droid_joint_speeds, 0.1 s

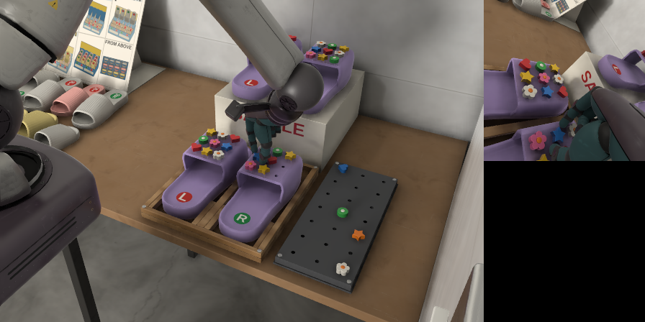R joints 15 56 -29 97 -100 -64 38, 495 -171 84, 2 3 -100, 65 76 3, 15, tips 15 24 125, 16 66 126, 6 44 68, -10 41 61, -21 40 55. Torso joints 747. Base. Camera -233 -516 656, 71 37 -59, 46 -89 0

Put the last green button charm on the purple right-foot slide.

[0.00, 0.00, 0.00, 0.00, 0.00, 0.00, 0.00, 0.85, 0.000, 0.000, 0.000, 0.000, 0.000, 0.000, 0.000, 0.004, 0.014, 0.000, 0.000, 0.000, -0.001, -0.005, 0.013, 0.000, 0.000, 0.000, 0.00]
